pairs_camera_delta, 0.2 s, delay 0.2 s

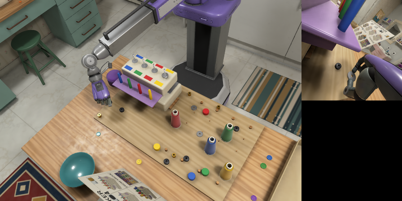R -210 13 1223, 13 61 78, 34 71 -62, 4, tips 18 30 104, 18 65 105, 7 33 70, -8 29 65, -17 31 57. Base. Camera 1037, -11 -57 -81

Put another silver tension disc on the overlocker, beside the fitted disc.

position x=-5 y=-55 z=-75 rotation rx=+0.2 ry=+0.9 rz=-0.7 grip=-4 thumb thumb_x=+0 thumb_y=+4 thumb_z=-2 index index_x=+1 index_y=-5 index_z=-2 middle middle_x=+0 middle_y=+0 middle_z=+1 ring ring_x=+0 ring_y=+0 ring_z=-2 little little_x=+0 little_y=+0 little_z=+2
